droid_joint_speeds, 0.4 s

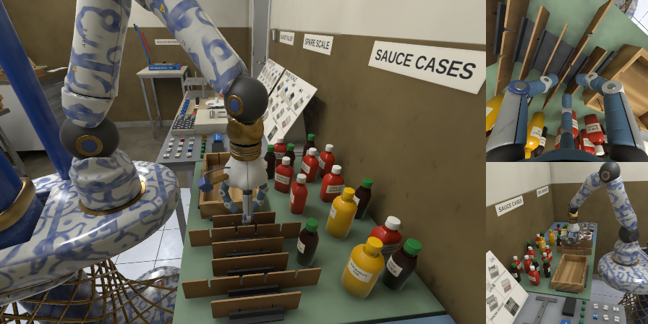R joints -1 18 -46 123 18 45 -127, 338 -231 107, 0 0 -100, 33 95 0, 34, tips 0 -25 147, 22 12 147, -22 12 147. Torso joints 528. Base. Camera 180 -561 465, 36 77 -53, 91 -42 0

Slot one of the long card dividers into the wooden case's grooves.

[0.01, 0.01, 0.01, -0.01, 0.01, 0.00, -0.01, 0.76, 0.000, 0.000, 0.000, 0.000, 0.000, 0.000, 0.000, 0.000, 0.000, 0.000, 0.000, 0.000, 0.000]
